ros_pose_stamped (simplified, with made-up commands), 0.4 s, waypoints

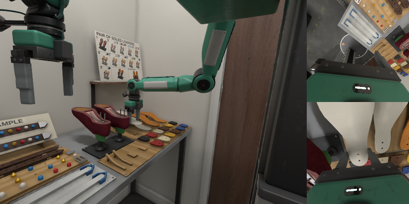R 530 -305 83, 1 0 -100, 1 -100 0, 61. L 340 193 301, 0 0 -100, 50 -86 0, 110. Base. Camera -37 343 353, 55 -82 -18, -83 -56 5
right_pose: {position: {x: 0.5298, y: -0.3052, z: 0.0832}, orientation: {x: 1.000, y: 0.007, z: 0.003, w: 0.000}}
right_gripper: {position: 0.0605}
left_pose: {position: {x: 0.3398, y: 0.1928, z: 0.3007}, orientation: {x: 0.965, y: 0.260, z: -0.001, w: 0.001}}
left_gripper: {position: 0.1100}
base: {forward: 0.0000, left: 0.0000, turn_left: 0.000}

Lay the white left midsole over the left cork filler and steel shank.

right_pose: {position: {x: 0.5284, y: -0.2980, z: 0.1842}, orientation: {x: 1.000, y: 0.007, z: 0.000, w: 0.000}}
right_gripper: {position: 0.0496}
left_pose: {position: {x: 0.3400, y: 0.1930, z: 0.3006}, orientation: {x: 0.965, y: 0.260, z: -0.001, w: 0.001}}
base: {forward: 0.0001, left: 0.0001, turn_left: 0.000}
